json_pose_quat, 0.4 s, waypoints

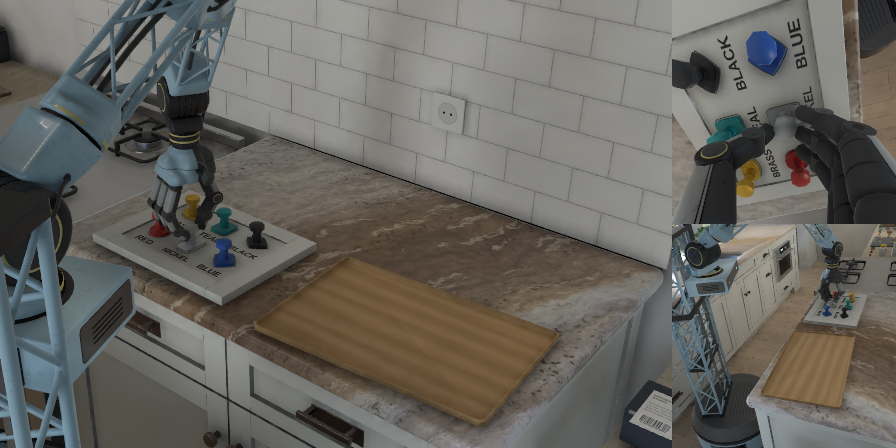R 713 52 984, 0 0 -100, -76 65 0, 25, tips 0 -25 176, 30 22 177, 0 24 178, -30 28 178. Camera -863 -718 1913, 85 25 -47, 29 -96 2
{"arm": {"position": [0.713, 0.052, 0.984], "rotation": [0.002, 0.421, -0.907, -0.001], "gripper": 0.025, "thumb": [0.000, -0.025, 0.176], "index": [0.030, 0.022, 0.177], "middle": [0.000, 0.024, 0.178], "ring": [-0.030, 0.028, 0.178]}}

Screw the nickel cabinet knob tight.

{"arm": {"gripper": 0.007, "thumb": [0.000, 0.008, 0.160], "index": [0.030, 0.000, 0.168], "middle": [0.000, 0.007, 0.172], "ring": [-0.030, 0.029, 0.178]}}
